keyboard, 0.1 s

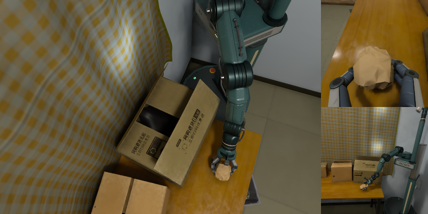R 163 1041 135, -16 73 -66, -97 0 23, 51, tips 0 -34 122, 10 31 123, -10 31 123. Camera 1076, -10 91 40, 99 11 0

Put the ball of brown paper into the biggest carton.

> d6 r19 w3 i2 q1 x4
